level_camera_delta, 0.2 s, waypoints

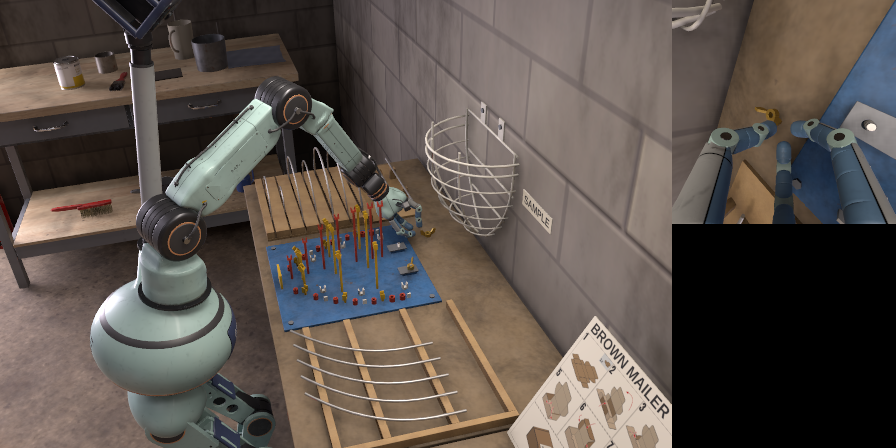R 147 1032 1622, 58 81 7, -81 58 -8, 19, tips 0 -18 147, 15 9 146, -15 9 146. Base. Camera 1871, -4 53 85, 100 7 0

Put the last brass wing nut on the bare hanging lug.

R506505502500507494501t500501500i500500500m500500500 B500500500
